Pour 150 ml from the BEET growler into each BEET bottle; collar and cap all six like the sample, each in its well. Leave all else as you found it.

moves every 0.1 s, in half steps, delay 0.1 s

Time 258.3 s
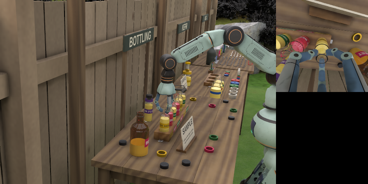C518 R546654648501600499432500427025t500479645i518510646m482510646e623557663

Rt500497500i503502500m497502500
Rt500494500i506503500m493504500
Rt500492500i507504500m492505500
Rt500495500i507504500m494503500
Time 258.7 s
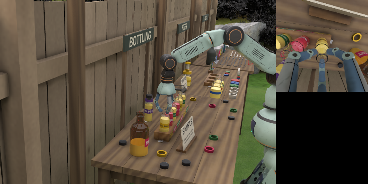C518 R546654648501600499432500427035t500474646i522513646m478513646e623557663

Ri503502500
Rt500499500
Rt500499501
R500496500
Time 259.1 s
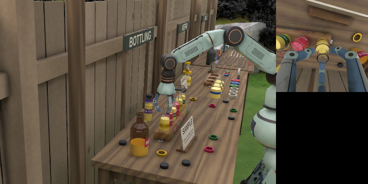C518 R546654648501600499432500427045t500470646i527515646m474515646e623557663

R502478499
R509462495t500494500i505503500m494504500
R528458483
R551466468t500495500
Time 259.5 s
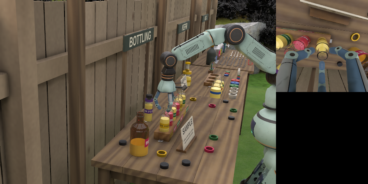C518 R547648648501600499432500427051t500466647i529516646m471517646e627552663

R572480455m498501500
R584494447
R586508446502500499500
R587518448
